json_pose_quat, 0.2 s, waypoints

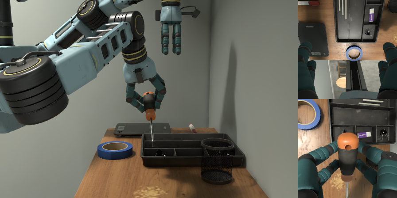R 475 -83 1093, 23 38 -89, 97 -4 24, 18, tips 19 -16 130, 19 18 130, -19 20 131, -19 -20 131. L 546 95 1230, 0 0 -100, 0 -100 0, 112, tips 19 66 131, 19 -66 131, -19 -66 131, -19 66 131. Camera 476 -940 1250, 0 99 -17, 100 0 -1
{"right": {"position": [0.475, -0.083, 1.093], "rotation": [0.052, -0.685, -0.692, -0.223], "gripper": 0.018, "thumb": [0.019, -0.016, 0.130], "index": [0.019, 0.018, 0.130], "middle": [-0.019, 0.020, 0.131], "ring": [-0.019, -0.020, 0.131]}, "left": {"position": [0.546, 0.095, 1.230], "rotation": [0.001, -1.000, 0.000, 0.000], "gripper": 0.112, "thumb": [0.019, 0.066, 0.131], "index": [0.019, -0.066, 0.131], "middle": [-0.019, -0.066, 0.131], "ring": [-0.019, 0.066, 0.131]}}

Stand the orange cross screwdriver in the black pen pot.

{"right": {"position": [0.532, -0.078, 1.123], "rotation": [0.079, -0.694, -0.642, -0.314], "gripper": 0.004, "thumb": [0.018, 0.004, 0.120], "index": [0.019, -0.015, 0.111], "middle": [-0.019, -0.018, 0.108], "ring": [-0.019, 0.017, 0.109]}, "left": {"position": [0.545, 0.095, 1.230]}}
